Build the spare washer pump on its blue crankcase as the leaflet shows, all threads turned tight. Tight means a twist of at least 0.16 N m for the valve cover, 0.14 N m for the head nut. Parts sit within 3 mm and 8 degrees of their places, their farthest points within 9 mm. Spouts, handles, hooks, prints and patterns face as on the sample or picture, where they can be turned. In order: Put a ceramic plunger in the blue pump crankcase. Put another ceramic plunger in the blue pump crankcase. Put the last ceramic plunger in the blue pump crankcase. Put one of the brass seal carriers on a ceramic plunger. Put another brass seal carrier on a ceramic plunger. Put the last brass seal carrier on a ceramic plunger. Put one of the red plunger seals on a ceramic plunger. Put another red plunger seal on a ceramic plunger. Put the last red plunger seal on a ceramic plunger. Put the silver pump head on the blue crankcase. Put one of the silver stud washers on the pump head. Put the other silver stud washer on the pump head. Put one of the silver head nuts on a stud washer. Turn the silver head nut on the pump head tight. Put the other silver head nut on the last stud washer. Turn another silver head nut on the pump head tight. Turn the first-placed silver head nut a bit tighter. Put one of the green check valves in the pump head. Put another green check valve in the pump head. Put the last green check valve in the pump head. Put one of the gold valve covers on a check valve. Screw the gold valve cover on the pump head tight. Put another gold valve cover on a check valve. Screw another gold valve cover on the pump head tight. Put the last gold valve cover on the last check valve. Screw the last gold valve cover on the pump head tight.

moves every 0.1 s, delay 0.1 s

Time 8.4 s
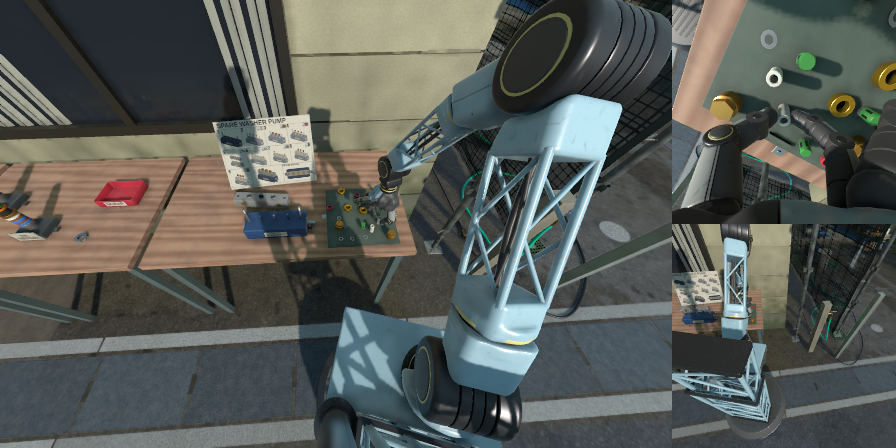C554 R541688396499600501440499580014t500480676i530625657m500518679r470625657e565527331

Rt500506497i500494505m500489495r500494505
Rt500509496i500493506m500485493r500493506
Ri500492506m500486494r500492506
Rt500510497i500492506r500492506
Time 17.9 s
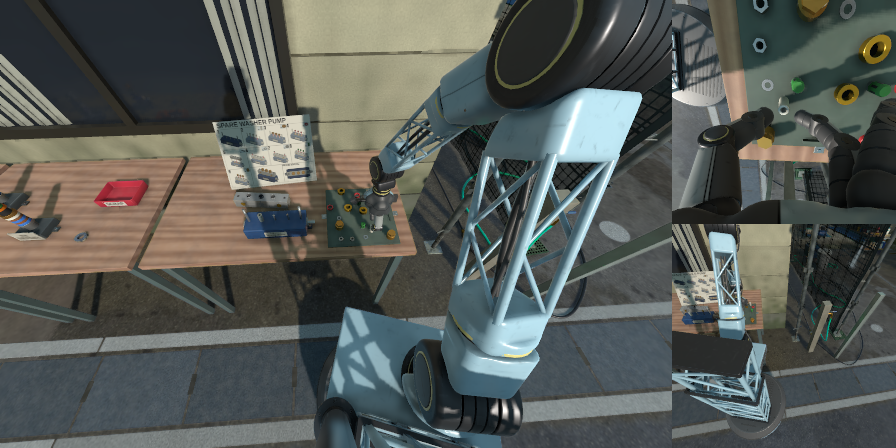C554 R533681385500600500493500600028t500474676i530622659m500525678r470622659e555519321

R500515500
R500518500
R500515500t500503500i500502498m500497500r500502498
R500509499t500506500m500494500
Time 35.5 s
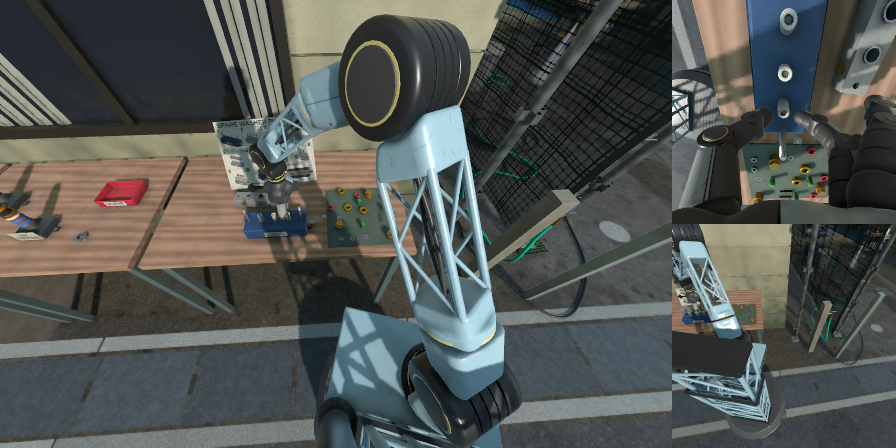C554 R446669390499600504494496600029t500473676i530615665m500525679r470613666e515529326

R500499500t500501500r500505496
Ri500504496r500505496
hold
Ri500502498r500505496
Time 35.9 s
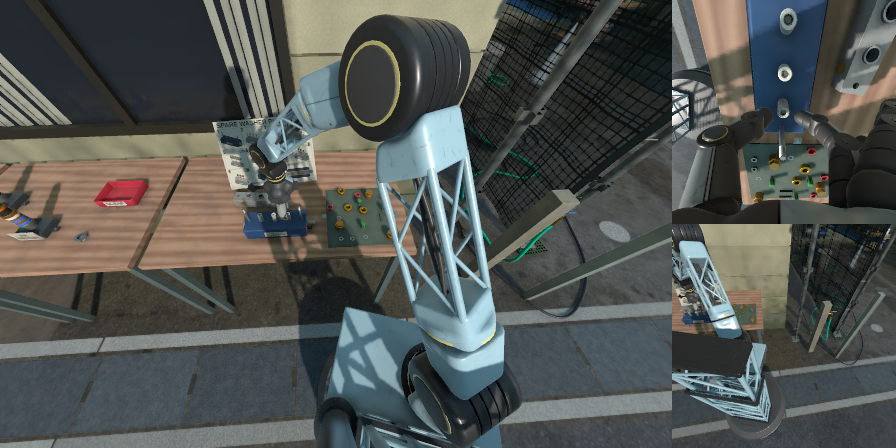C554 R446669390499600504494496600028t500473676i530623658m500525679r470617664e515529326

R500499500r500505496
Rr500505496
Rr500505495
hold
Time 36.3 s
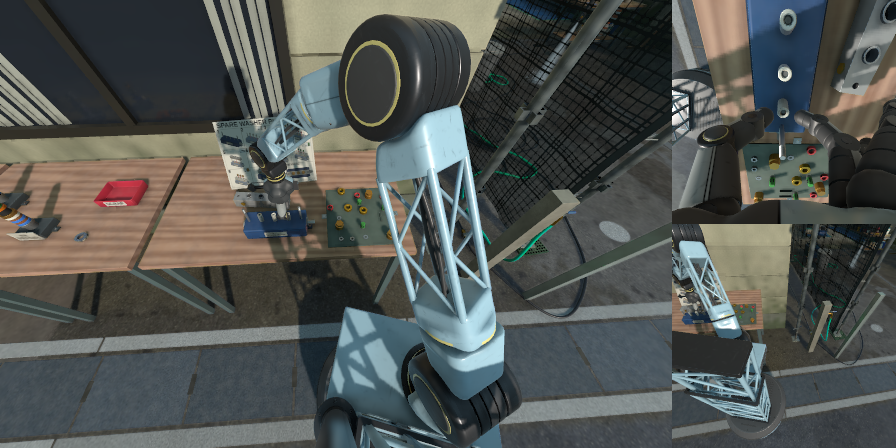C554 R446668390499600504494496600028t500473676i530625657m500525679r470622660e515529326

hold
Rt500496501m500503500
Rt500481506m500519505
Rt500457506m500542505
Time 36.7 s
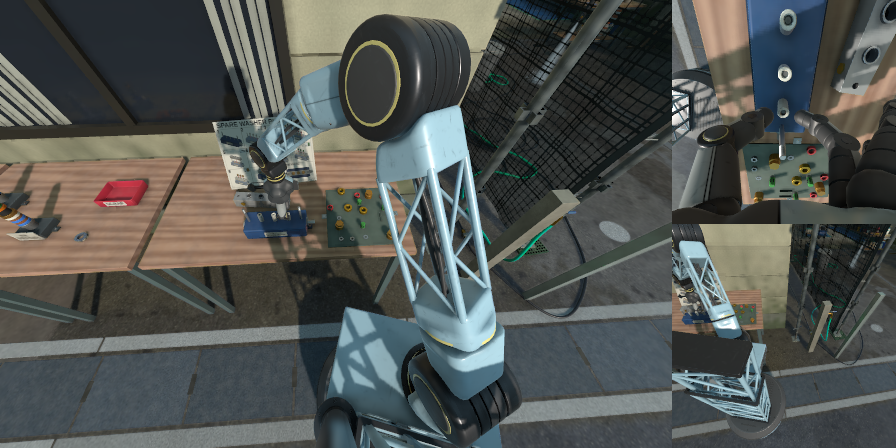C554 R446668390499600504494496600038t500469678i530625657m500530680r470625657e515529326

Rt500443500m500555500
Rt500455496m500546494
Rt500473494m500527494
Rt500485495
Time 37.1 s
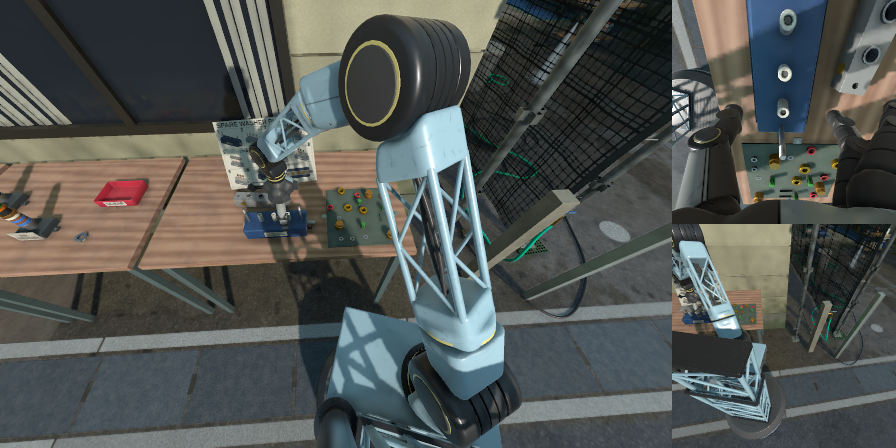C554 R446668390499600504494496600142t500418680i530625657m500584680r470625657e515529326

hold
hold
R501497500t500501499m500497500
R501493500t500505500m500493500
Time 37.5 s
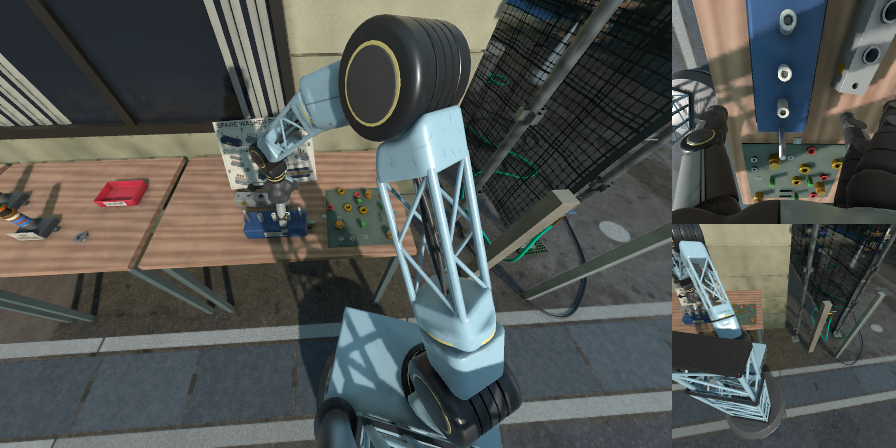C554 R446668390499600504494496600152t500409676i530625657m500590678r470625657e515529326

R501486501t500508499m500491499
R502480502t500510499m500490499
R506474506t500510499m500490499
R511471509500501500500t500508500m500490500
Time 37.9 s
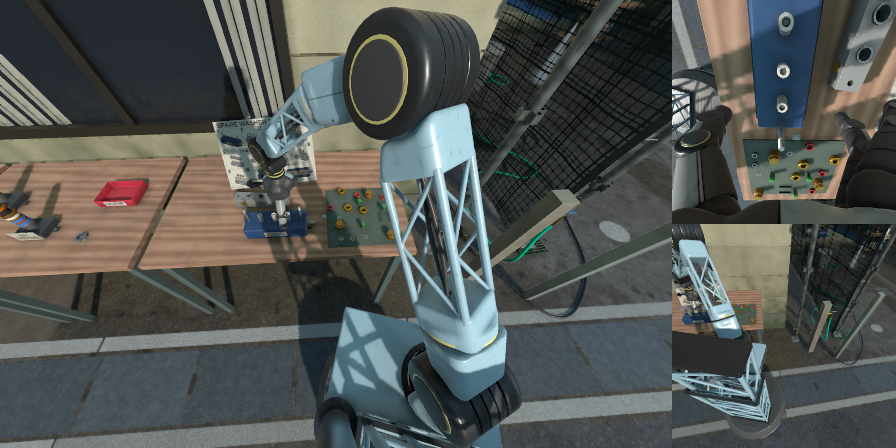C554 R447662390499600504494496600136t500419676i530625657m500578678r470625657e517526323

R516473515499504500500t500507500m500490500
R521480519499507500500t500506500m500489500
R526489524499511500500t500507499m500489500
R528496526500515500500t500507499m500489500
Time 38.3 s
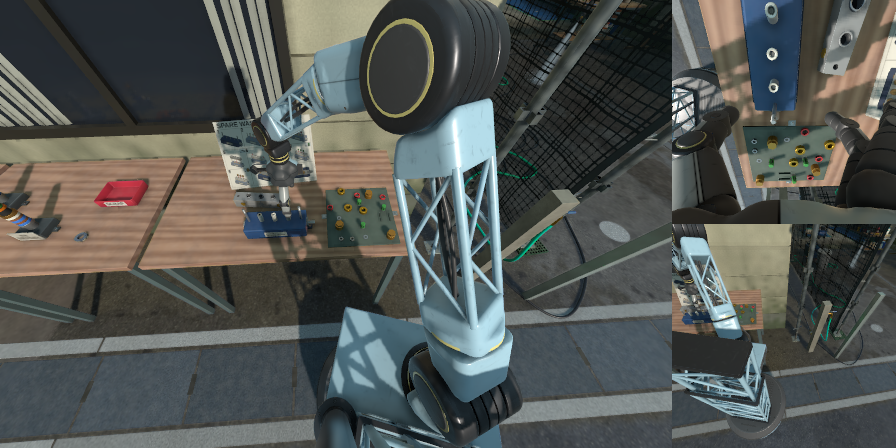C554 R455652398499600504503496600111t500428676i530625657m500563678r470625657e522524322

R529502526499517500500t500508500m500489500
R529508526499517499500t500508500m500489500
R529511526500517499500t500509500m500488498e506508514
R528513525500518500500t500509500m500488493
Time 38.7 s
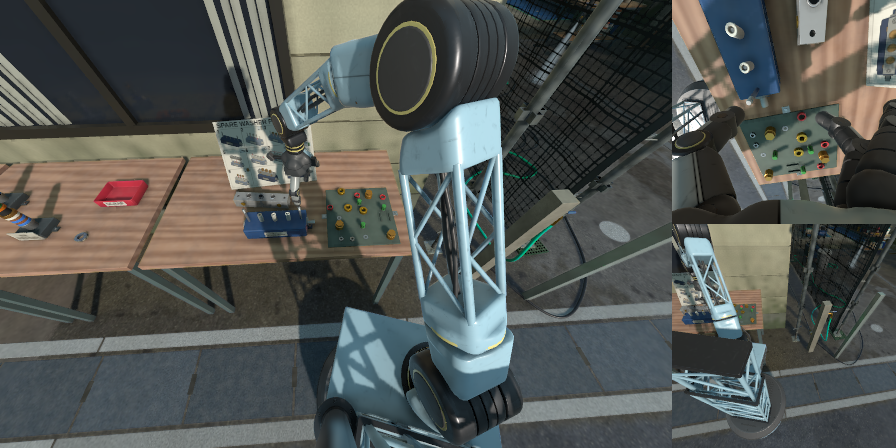C554 R465654407500600503524497597092t500436676i530625657m500552678r470625657e524526327

R527514524500518500500t500509500m500488488
R527516524500518500500t500509500m500490485
R525518523500517500500t500509500m500491489
R526519523500517500500t500510495m500497494
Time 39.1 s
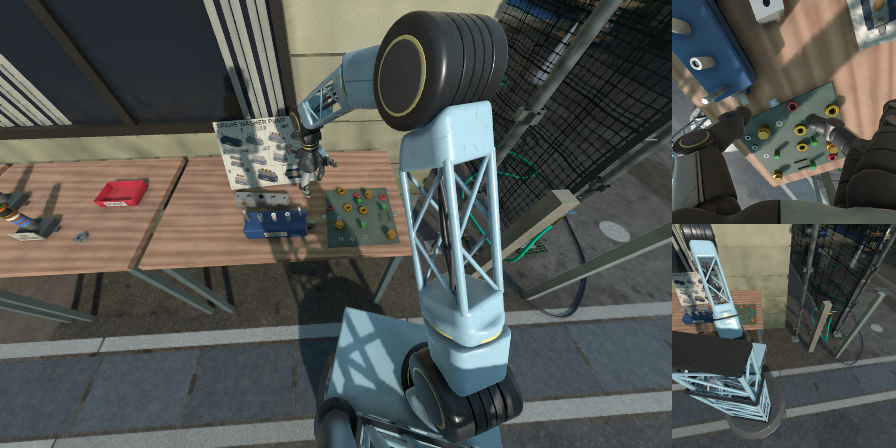C554 R476660417501600502547498588066t500446676i530625657m500535663r470625657e526531332

R525520523499517500500t500511490m500497498
R525521523500517500500t500511486m500497500
R525522522500517500500t500510486
R524522521500518500500t500509491
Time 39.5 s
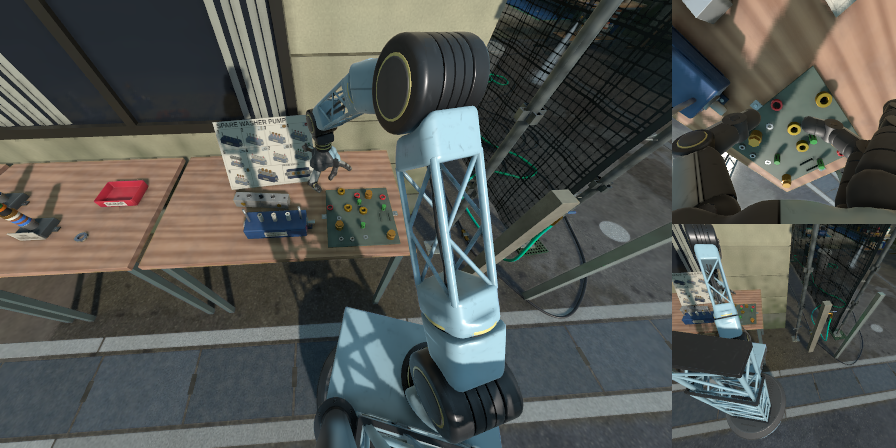C554 R486669427501600501567499574048t500460665i530625657m500531660r470625657e527537339

R523524520500518500500t500501502i500499501m500497499r500499501
R522525520500517500500t500496504i500500501m500500499r500500501
R522525519500514500500t500498499m500501500
R520525517500511501500t500503496m500501500
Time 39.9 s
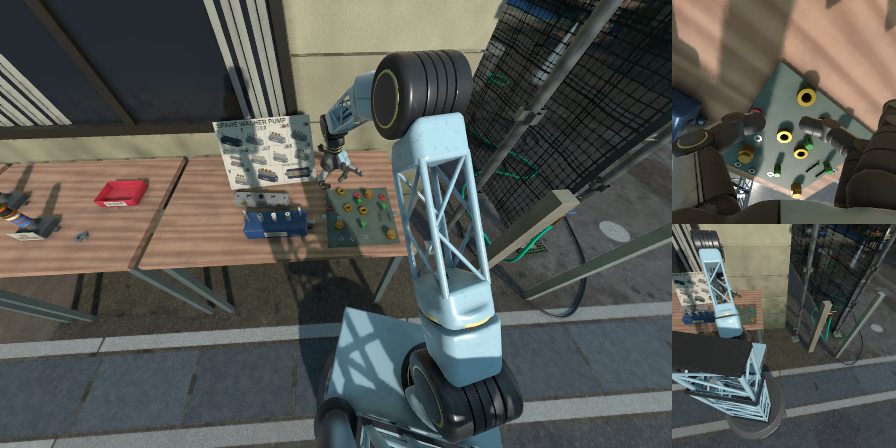C554 R496678435501600500583500556043t500463662i530625657m500529659r470625657e527545347

R516524513501507500500t500505497
R511520510501504500500t500500499m500499500
R505514505t500502499i500499500m500495499r500497502
R503509503t500502500i500501499m500500501r500500499
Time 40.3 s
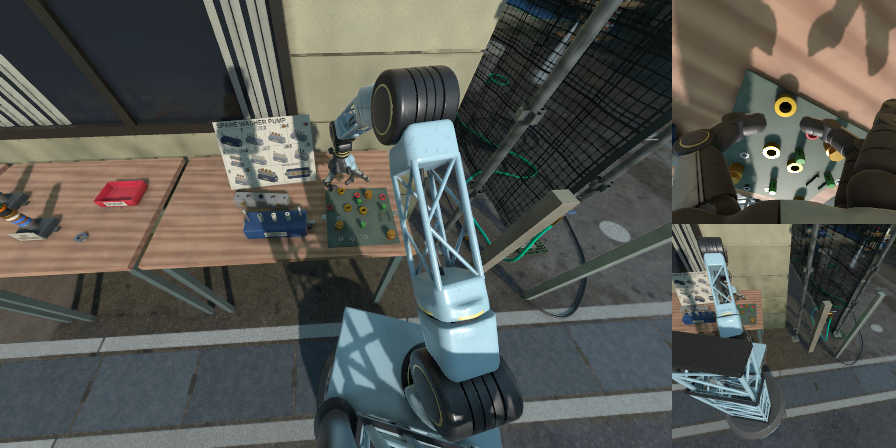C554 R501687440500600500588500548041t500466658i530623658m500530660r470624657e528551352

R501504500t500502500i500503497r500501499
hold
Rm500501500
hold
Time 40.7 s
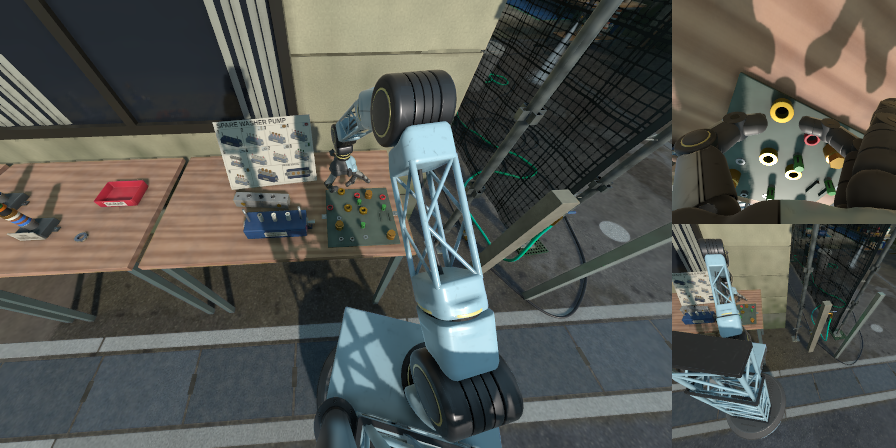C554 R502689441500600500588500548039t500467658i530622659m500530660r470625657e528551352

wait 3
R500505500
R499510500
R499512500
R500509500t500502500i500503497m500498500
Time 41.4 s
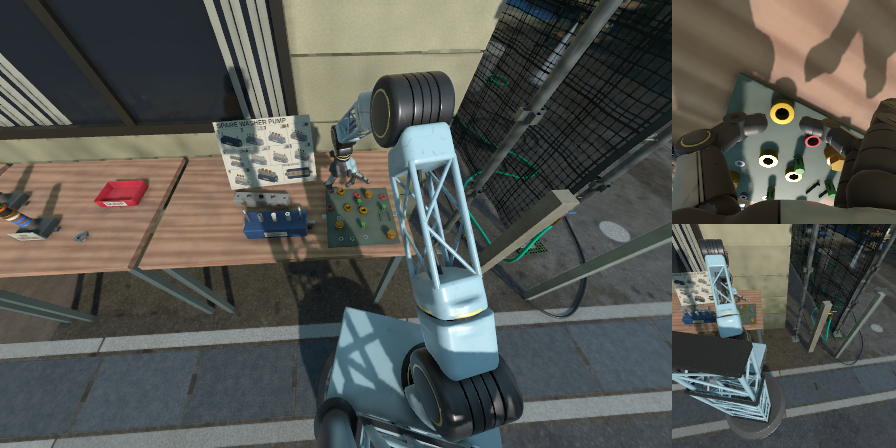C554 R501692440500600500588500548039t500467658i530622659m500530660r470625657e527553353

R501506500t500506500m500495500
R501504500m500495500
R500502500i500503497m500495500
Rt500503500m500495500
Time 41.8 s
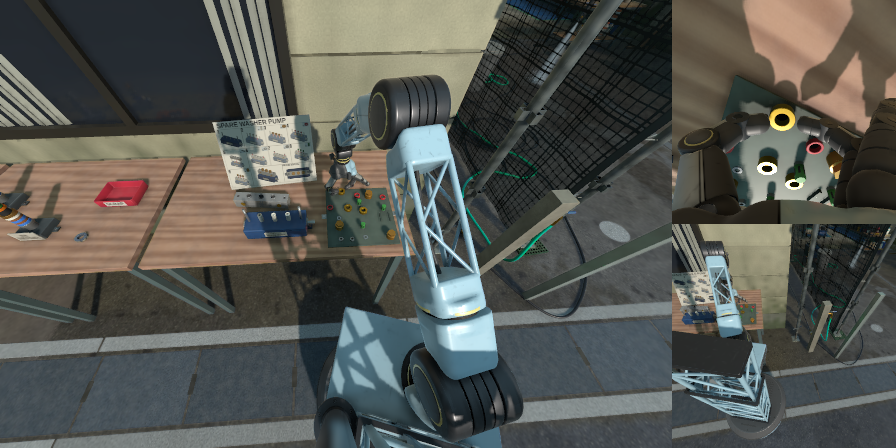C554 R501694441500600500588500548030t500472658i530622660m500525660r470625657e527554354

Rt500503500m500495500
Rt500499499m500499499
Rt500502498i500502498m500494497r500497503
Rt500506496i500498501m500488494r500493506
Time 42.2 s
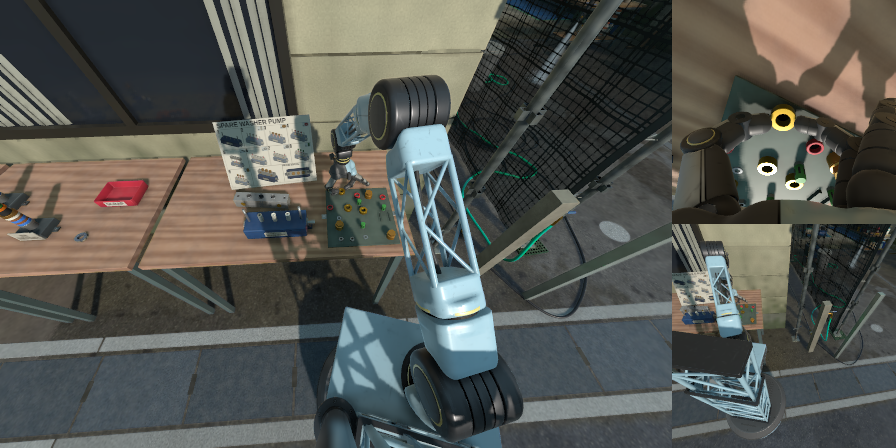C554 R501694441500600500588500548027t500472658i530621661m500523660r470624657e527554354

R500500500t500509495i500495504m500485492r500493506
Ri500493505m500485493r500492506
Rt500510495i500495504m500484492r500492506
R499497499i500497502r500492506
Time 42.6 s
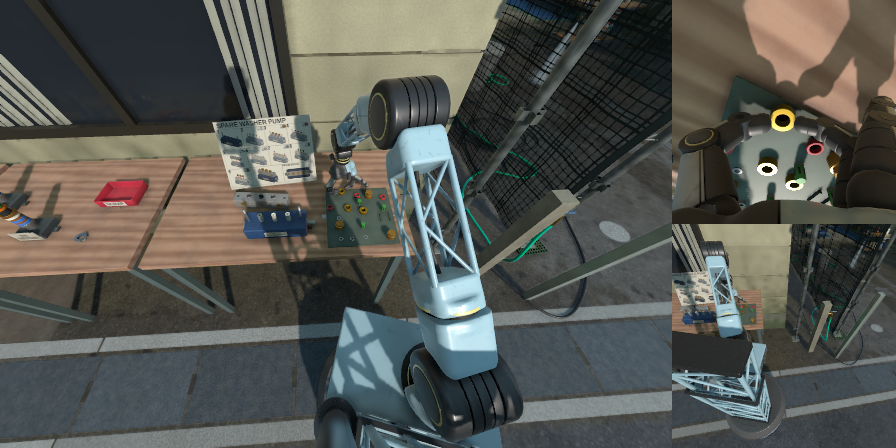C554 R501694441500600500588500548027t500472658i530610669m500523660r470616664e527554354

R498491498r500492505
R491484494500499500500i500500499r500492505
R480477487500497500500i500501499r500492505
R467475480500492500500r500492505
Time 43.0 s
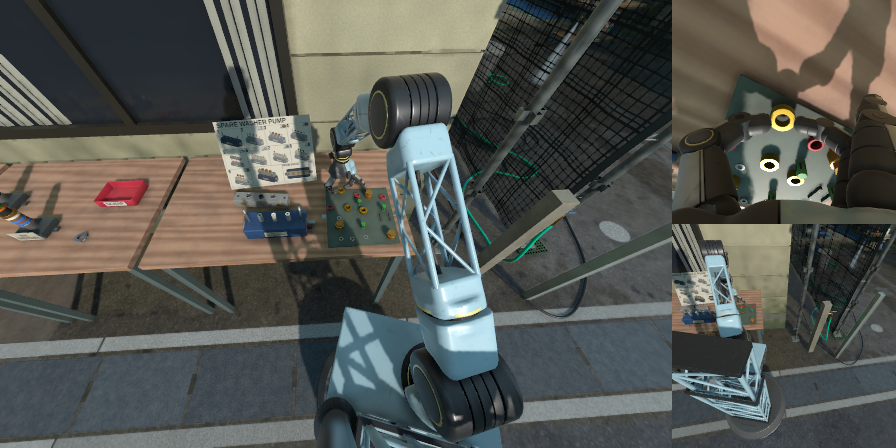C554 R499690439500600500587500549027t500472658i530605672m500522660r470606671e526550351

R460475475500486500500
R456478473500482500500
R456480472500480500500
R454481471499478500500e491488486
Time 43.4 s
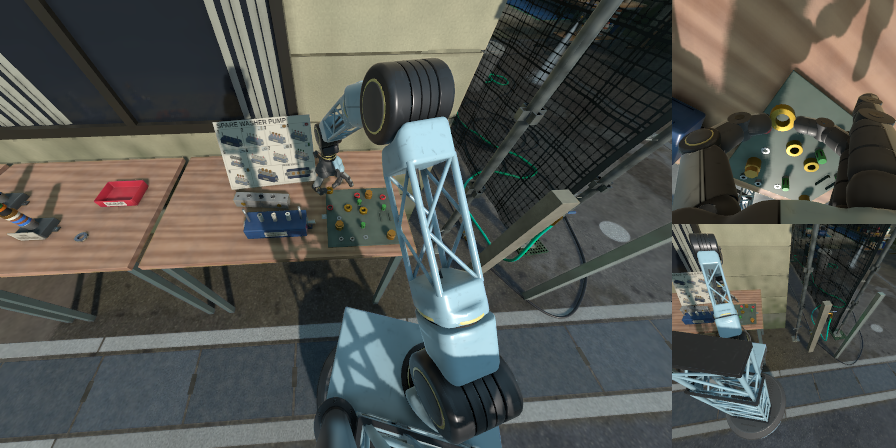C554 R480680427500600500574500568027t500472658i530603673m500522660r470600675e520543343

R455482471499478500500
R454484471500478500500
R453485471500478500500
R453485471499478500500
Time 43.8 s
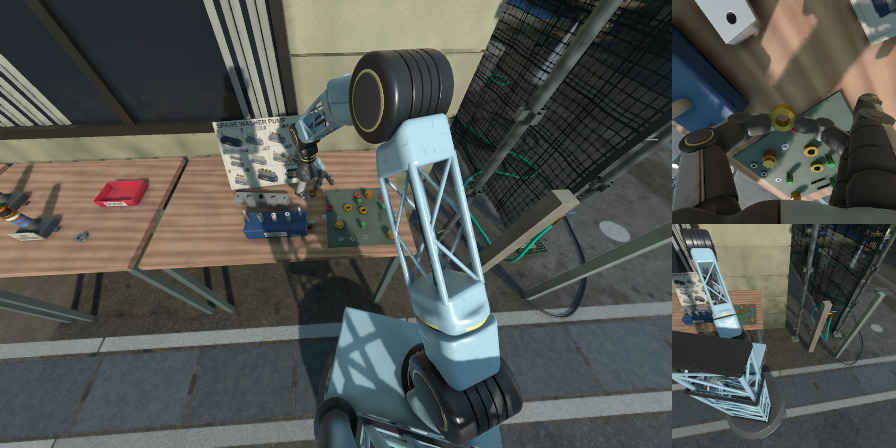C554 R464674417500600501552499585027t500472658i530603673m500522660r470599675e516539337

R454487471499479501500
R454488471499479501500
R453489470500479500500
R452490470500478500500
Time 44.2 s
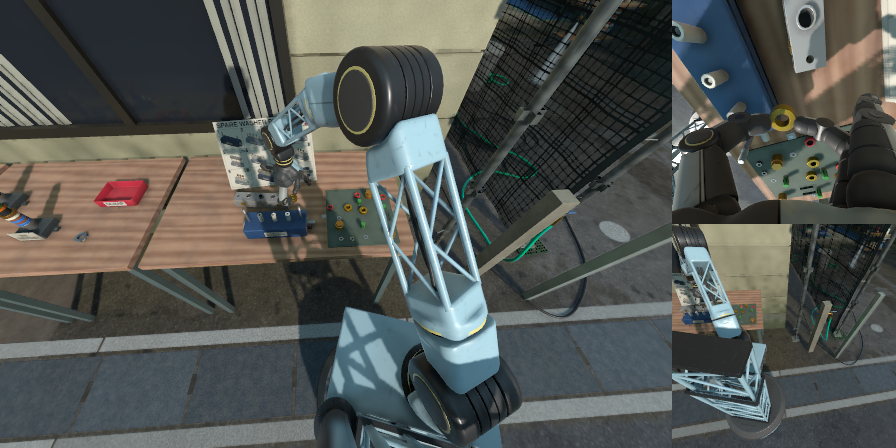C554 R446669405500600500525500597027t500472658i530603673m500522660r470599675e510537333

R452492470500479501500
R455495472499482501500
R458499473499487500500
R467504478500493500500
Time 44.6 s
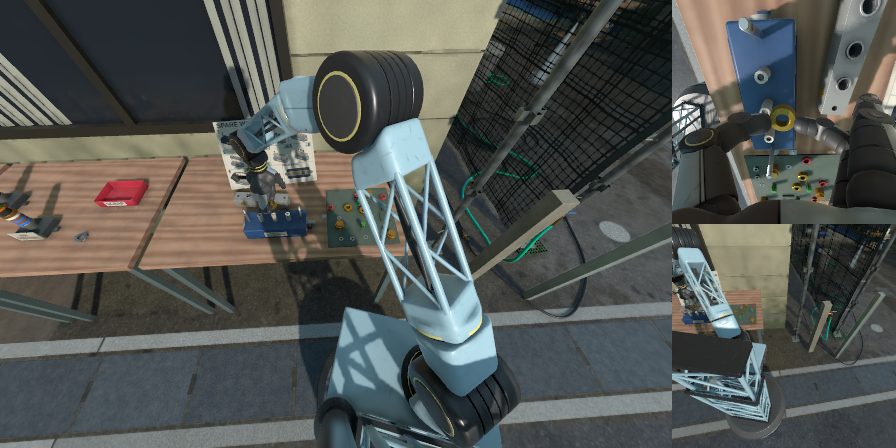C554 R427666393500600500497500600027t500472658i530603673m500522660r470599675e503539331

R478507486
R491507494
hold
hold
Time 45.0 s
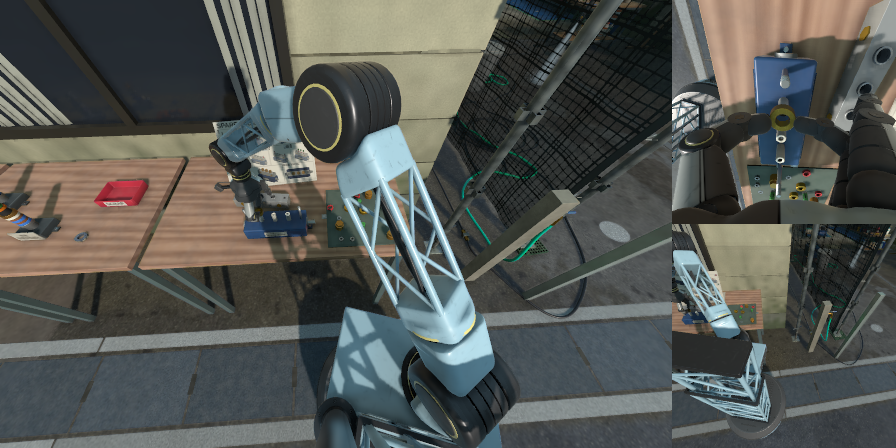C554 R419669388500600500493500600027t500472658i530603673m500522660r470599675e499541330

hold
hold
hold
hold
R500499500500499500500
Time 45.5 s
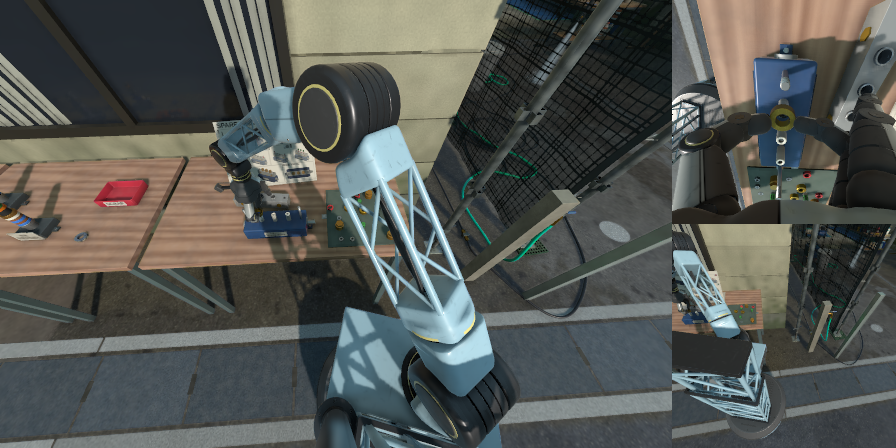C554 R419669388500600500493500600027t500472658i530603673m500522660r470599675e499541330

hold
hold
hold
R501502500
R501504501
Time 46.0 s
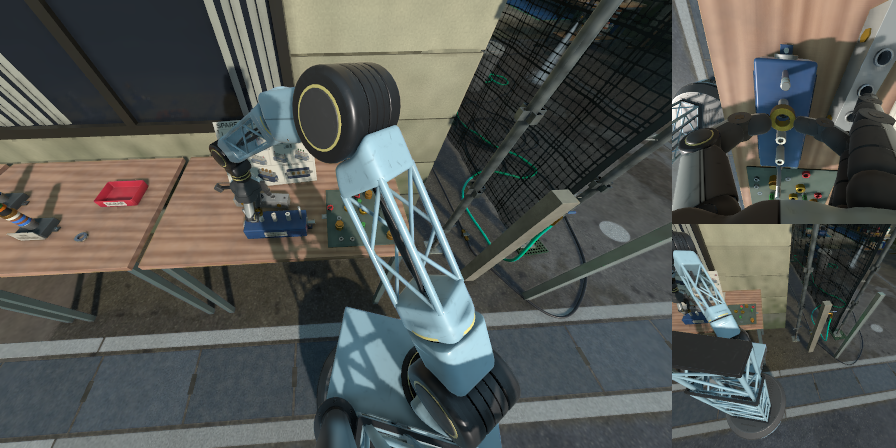C554 R419669388500600500492500600027t500472658i530603673m500522660r470599675e499541330

R501506501
R501507500
R501510499
R500512500
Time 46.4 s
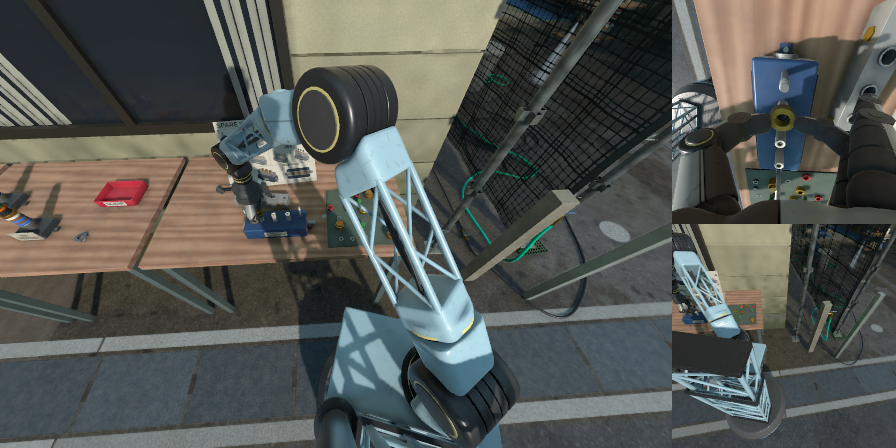C554 R419672388500600500492500600027t500472658i530603673m500522660r470599675e498542331

R500514500
R500515500e498508507
R501514500
R501511500
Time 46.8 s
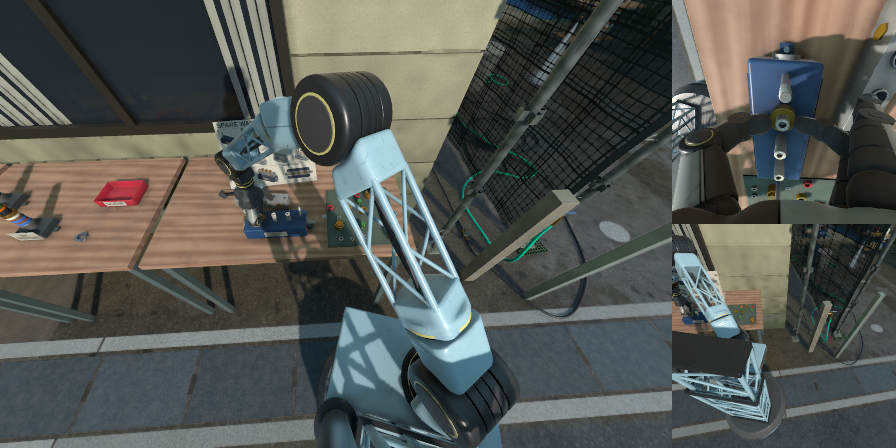C554 R419678389500600500492500600027t500472658i530603673m500522660r470599675e497545333

R500506500
R500502499
R500501500
hold
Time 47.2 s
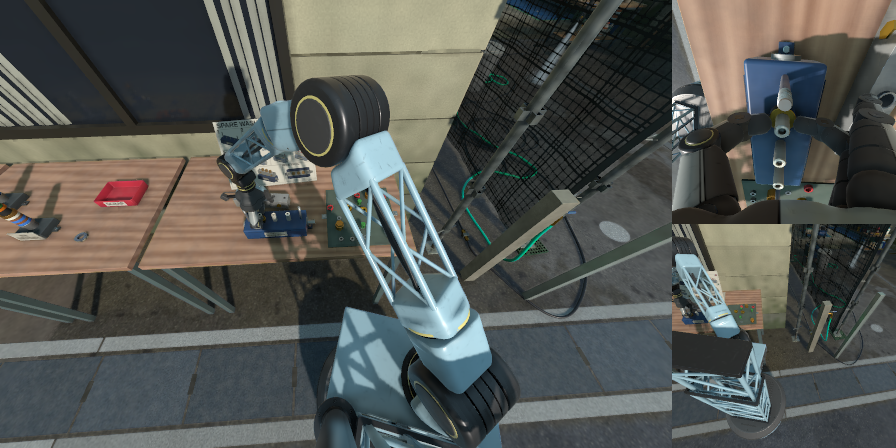C554 R419680389500600500492500600027t500472658i530603673m500522660r470599675e497546334

hold
R501500500t500506497i500503499m500492497
R501499500t500500501i500501500m500499500
Rt500499500m500501500
R500497500
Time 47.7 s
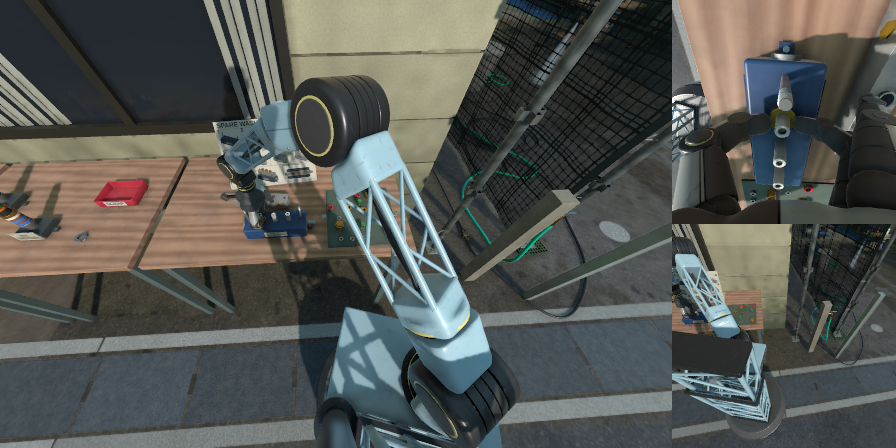C554 R419680389500600500492500600027t500472659i530604673m500522660r470599675e497546334

R500491500t500498500m500502500
R502483501t500497500i500508495m500505500r500509494
R509470503t500495499i500508495m500507500r500515491
R518460505t500497499i500513491r500519487
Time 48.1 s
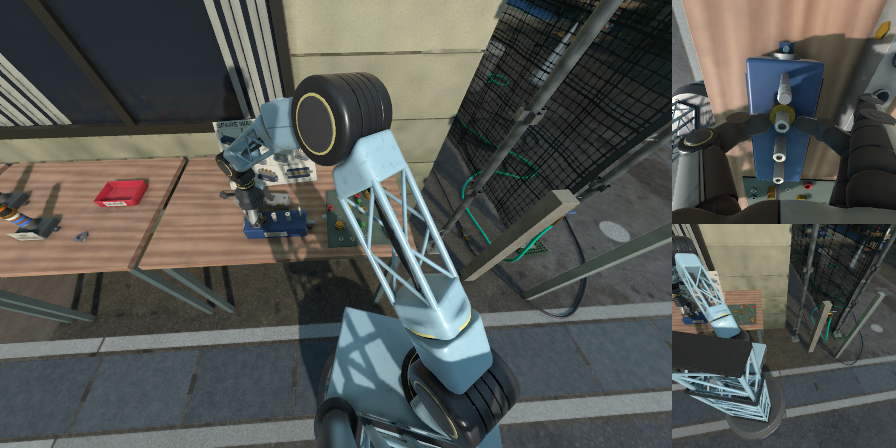C554 R420676389500600500492500600032t500470658i530606672m500525660r470604672e499542332

R532459509i500509494r500514490
R544467512i500512490r500509492
R554479516i500510491r500508493
R557487517i500508493r500505496
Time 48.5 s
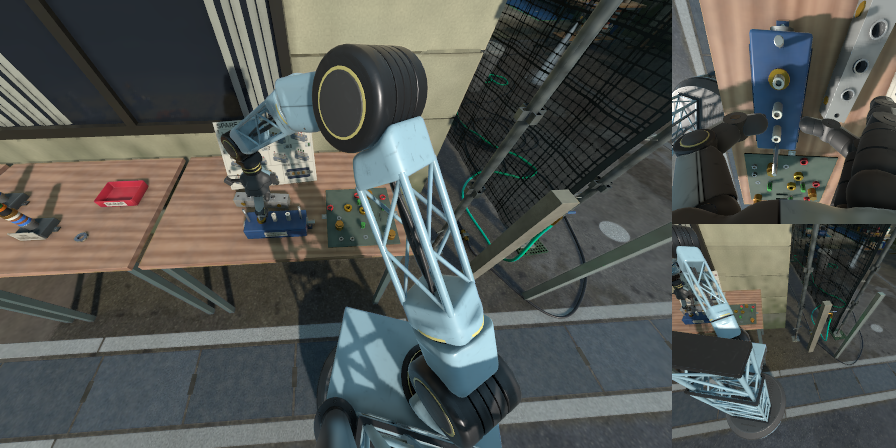C554 R433661393500600500492499600039t500468657i530618663m500530660r470619662e512532328

R558496517r500505496
R558502517
R558508517i500501499
R558510517r500502498
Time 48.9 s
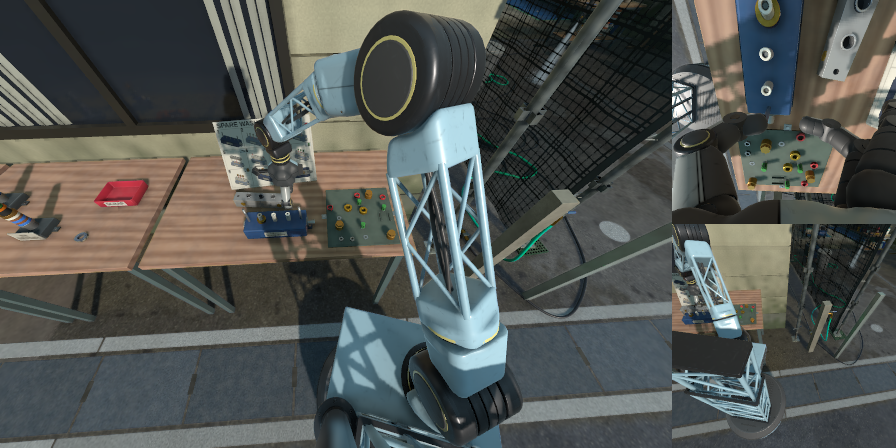C554 R457660400500600500492500600039t500467657i530624657m500530660r470623659e524528328

R557514517
R556518516e527502510
R555521515
R554524516
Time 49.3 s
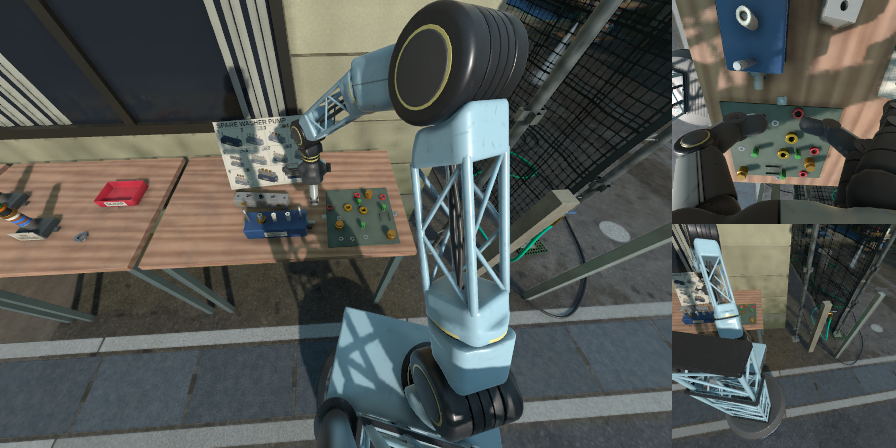C554 R480666407500600500492500600039t500467657i530625657m500530660r470623659e535528332

R552527515
R550531515
R544534513
R536536510
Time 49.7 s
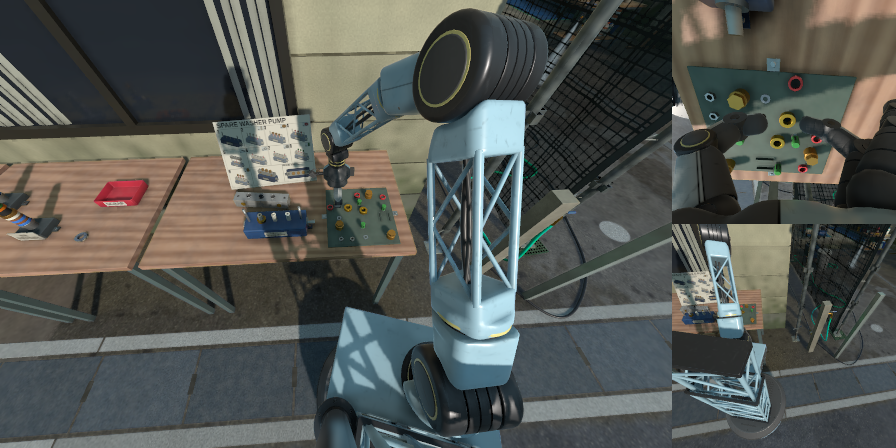C554 R502679414500600500492500600039t500467657i530625657m500530660r470623659e543533338

R522530506
R511521503
R503510500
hold
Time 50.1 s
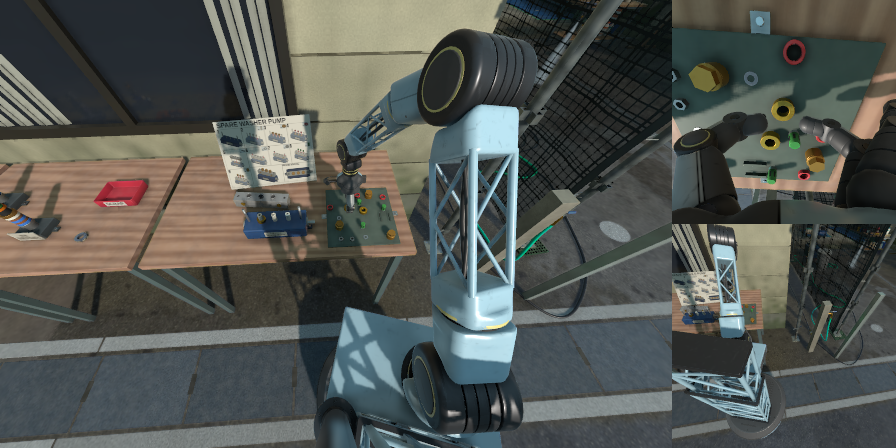C554 R508689415500600500492500600039t500467657i530625657m500530660r470623659e545537343

hold
hold
R500500500
hold
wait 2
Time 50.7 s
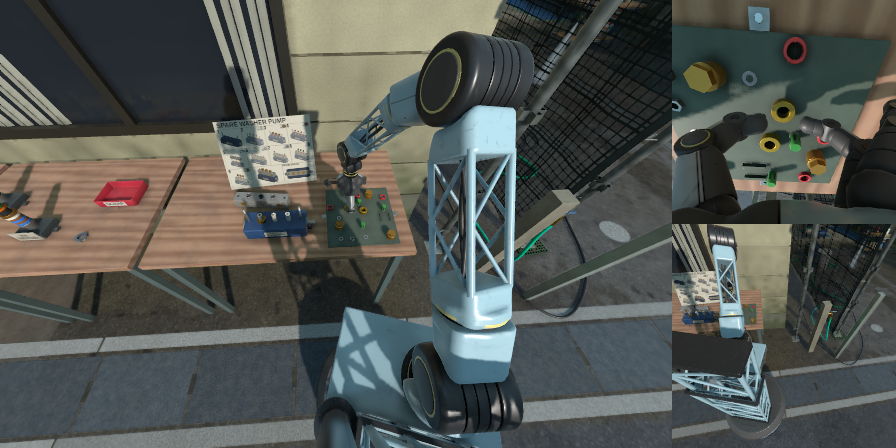C554 R508689415500600500492500600039t500467657i530625657m500530660r470623659e544537343

R500505500
R500511500
R500513500
R501511501t500502500m500498500r500502498
R501507500t500505500m500495500
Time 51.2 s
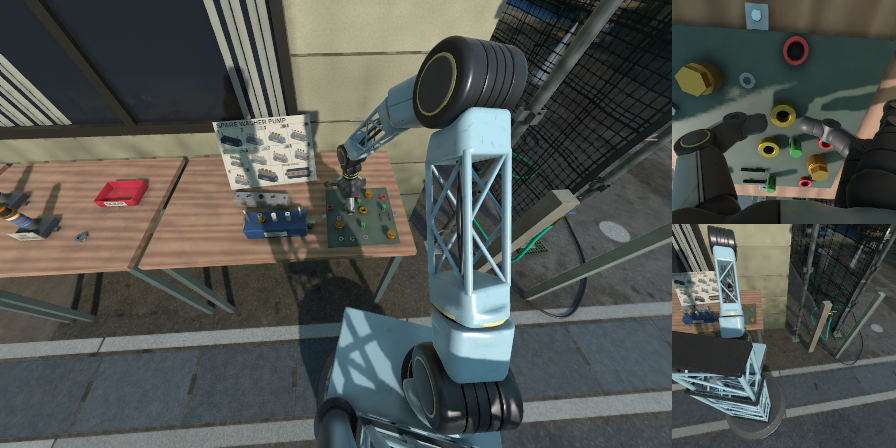C554 R508693415500600500492500600039t500467657i530625657m500530660r470623659e544540345

R500504500
Rt500504500m500495500
R500500500t500503500m500495500
Rt500503500m500495500
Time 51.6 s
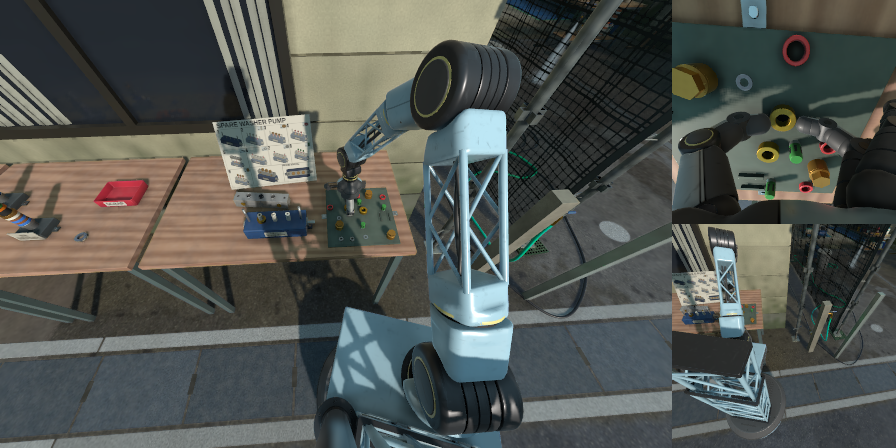C554 R508694416500600500492500600028t500472658i530625657m500524660r470622659e544540346

Rt500499500m500499500
Rt500502499i500498502m500495498r500501499
Rt500505497i500493506m500489495r500498502
Rt500509496i500493506m500485493r500494505
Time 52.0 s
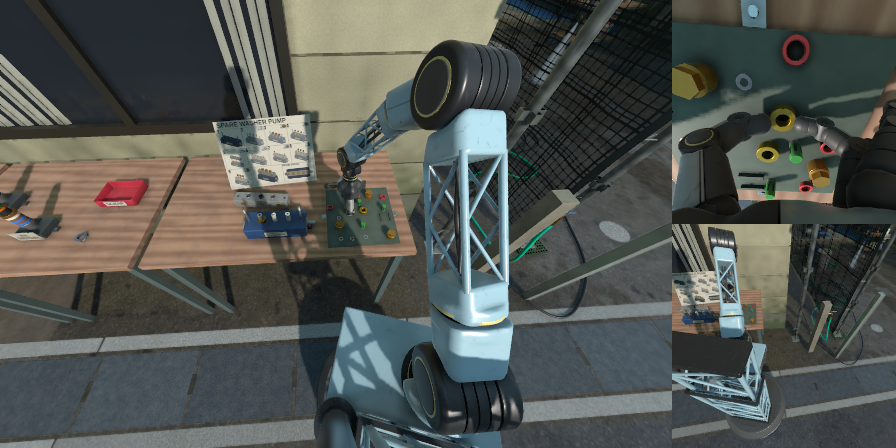C554 R508694416500600500492500600027t500472658i530623659m500523660r470621661e544540346

Ri500492506r500492506
Rt500511495i500492506m500484492r500492506
Ri500492506r500494504
Ri500492505r500498501
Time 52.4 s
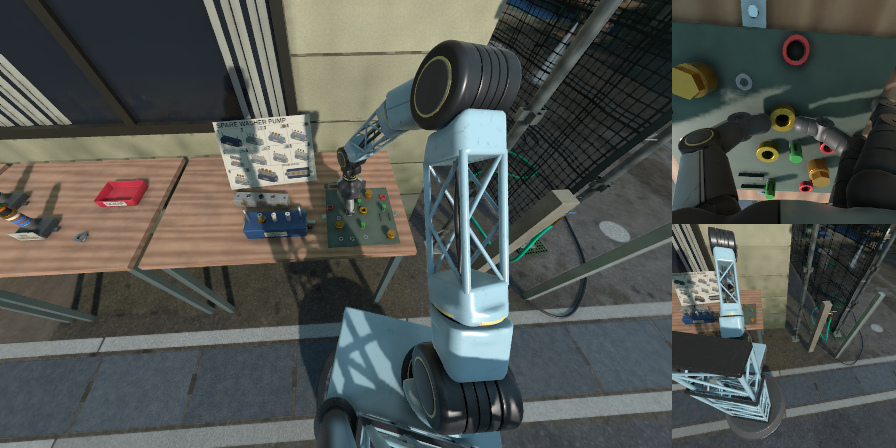C554 R508694416500600500492500600027t500472658i530613666m500522660r470608670e544540346

R500501500i500492505
Ri500492505r500502499
Ri500492505
Ri500492505
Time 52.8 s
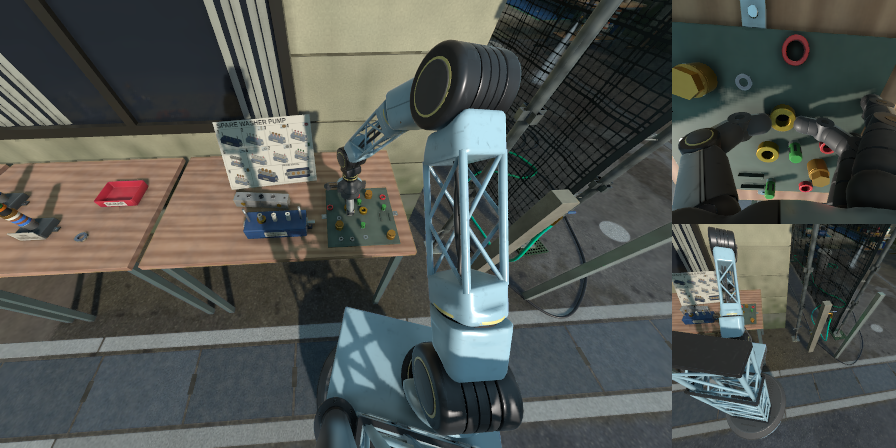C554 R508694416500600500492500600027t500472658i530604672m500522660r470607671e543540346

hold
hold
R500495499i500496502
R499487499
R494474497
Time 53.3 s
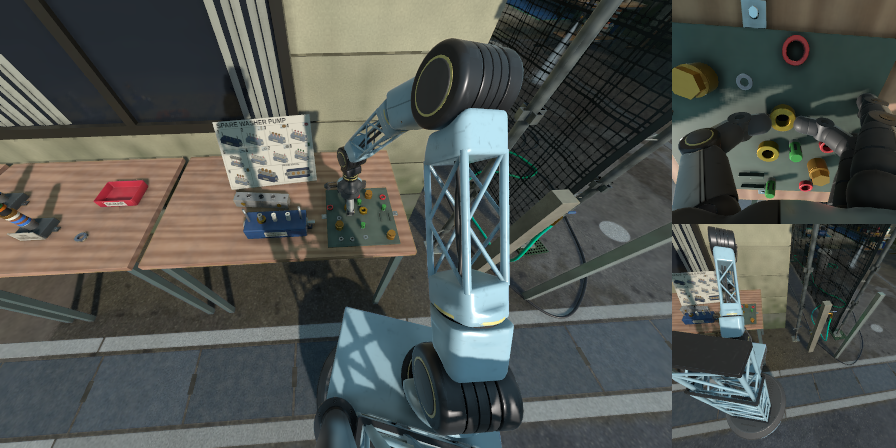C554 R508691415500600500492500600027t500472658i530600674m500522660r470607671e544539344

R487463496i500497501
R477457493
R468457490
R461461487i500497501
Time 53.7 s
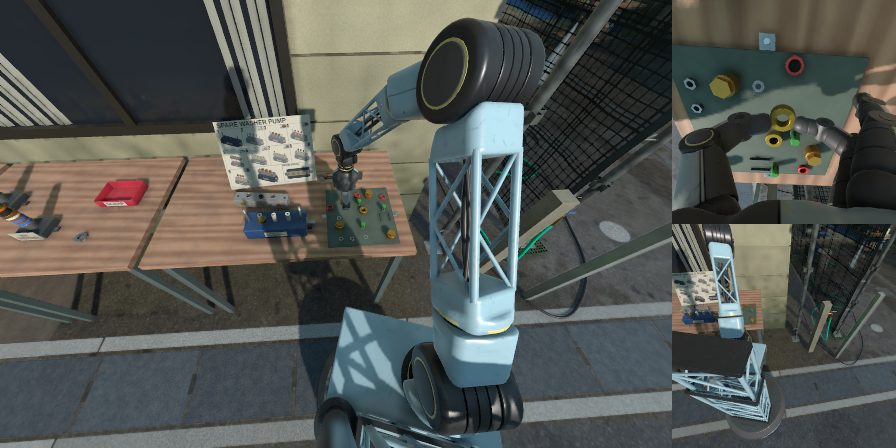C554 R500677413500600500493500600027t500472658i530597675m500522660r470607671e541531336

R457465486
R456470485e486490486
R454473484
R452477483
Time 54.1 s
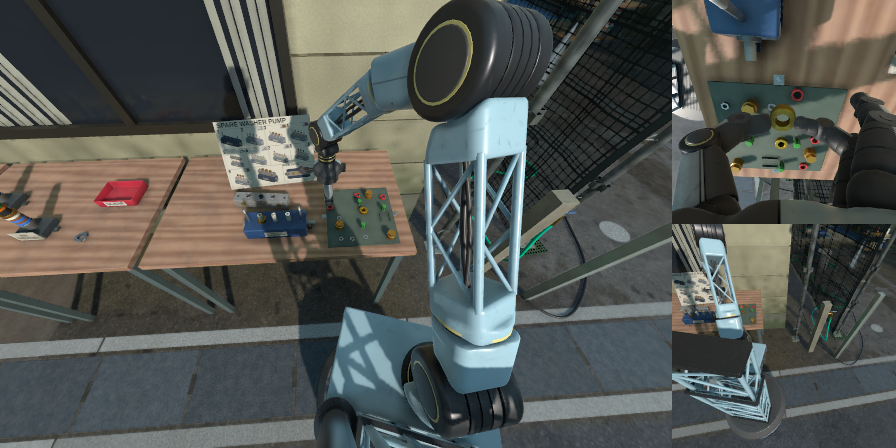C554 R480663406500600500492500600027t500472658i530595676m500522660r470608671e535526330

R450480484
R449484483
R448487483
R447491482
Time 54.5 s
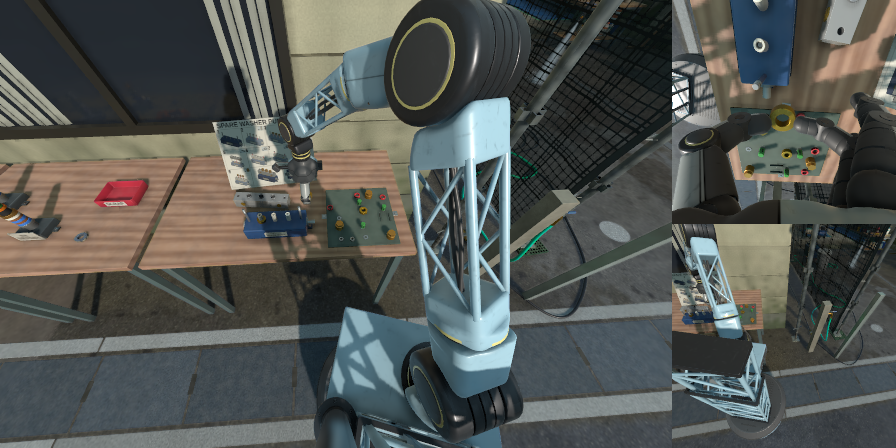C554 R462657400500600500493500600027t500472658i530595676m500522660r470608671e526526326

R447496482
R448504483
R451512484
R460523486
